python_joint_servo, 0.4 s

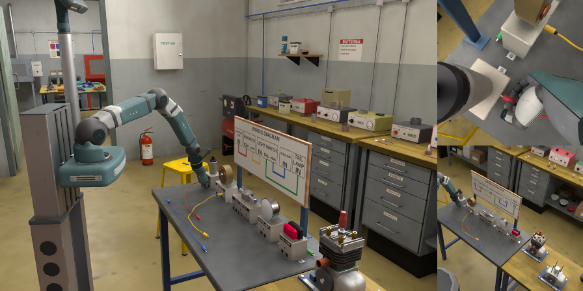R joints -47 68 80 16 124, 486 481 808, 1 74 -68, 30 -65 -70, 1, tips 18 35 105, 18 57 108, 6 45 63. Torso joints 728. Base. Camera 479 -1338 1521, 5 96 -27, 100 -5 0
arm.servo_j([-0.816, 1.179, 1.403, 0.280, 2.162])
arm.gripper.move(0.001)
arm.move_thumb(0.018, 0.035, 0.105)
arm.move_index(0.018, 0.057, 0.108)
arm.move_middle(0.006, 0.045, 0.063)
torso.move(0.728)
base.move(0.000, 0.000, 0.000)

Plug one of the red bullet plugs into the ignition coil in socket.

arm.servo_j([-0.816, 1.190, 1.380, 0.293, 2.162])
arm.gripper.move(0.000)
arm.move_thumb(0.021, 0.053, 0.096)
arm.move_index(0.023, 0.039, 0.095)
arm.move_middle(0.006, 0.045, 0.062)
